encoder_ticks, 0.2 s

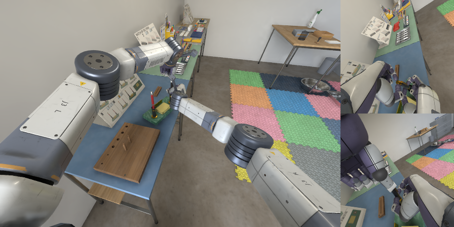R joints 70 -10 -83 38 2 -38 151, 800 154 897, 57 70 -44, 77 -63 0, 1, tips 18 34 106, 19 55 108, 7 45 63, -11 44 55, -22 42 50. L joints 98 9 -111 39 80 -64 59, 795 152 954, -3 -1 -100, -92 -39 3, 4, tips 17 -33 106, 19 -60 108, 6 -43 74, -10 -40 66, -22 -39 60. Torso joints 634. Head 12 44. Camera 130 17 1350, 71 15 -69, 20 -98 0
2847,1932,1107,2481,2071,1612,3768,1,18,34,106,19,55,108,7,45,63,-11,44,55,-22,42,50,3164,2146,790,2487,2958,1322,2722,4,17,-33,106,19,-60,108,6,-43,74,-10,-40,66,-22,-39,60,634,2182,2545

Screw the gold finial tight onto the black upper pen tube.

2847,1932,1107,2481,2072,1612,3767,0,20,52,96,22,39,97,7,45,63,-10,43,56,-22,42,50,3148,2071,779,2379,2938,1237,2837,4,17,-30,106,18,-55,108,6,-43,74,-10,-40,65,-21,-39,59,634,2182,2545
